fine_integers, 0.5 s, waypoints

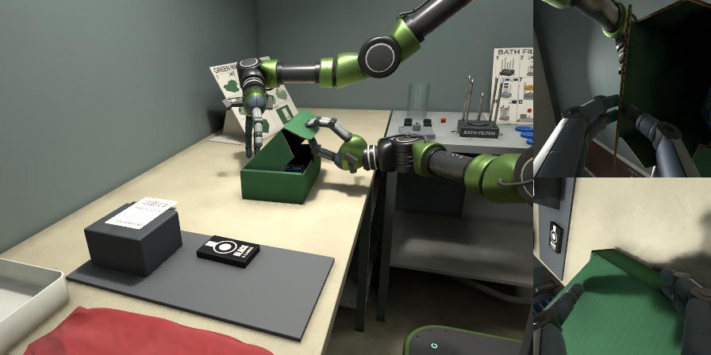R 643 6 104, -15 47 -87, 44 -76 -49, 107, tips 0 -62 145, 12 61 147, -12 63 146. L 506 -12 154, 87 3 50, 50 2 -87, 0, tips 0 5 144, 12 -9 146, -12 -9 146. Base. Camera 294 879 393, 32 -87 -37, -94 -33 -4
64310,636,10437,-25440,-6483,442,10697,0,-6239,14530,1152,6051,14688,-1151,6285,14609,50637,-1172,15352,-8273,7992,-13835,0,0,538,14423,1152,-925,14608,-1151,-921,14639,0,0,0

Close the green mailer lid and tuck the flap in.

64255,589,10186,-25488,-6448,489,10374,0,-6210,14506,1152,6033,14675,-1152,5642,14708,51046,-1218,14467,-8266,7965,-13822,0,0,-139,14138,1152,182,14102,-1151,283,14138,-1,-8,-2
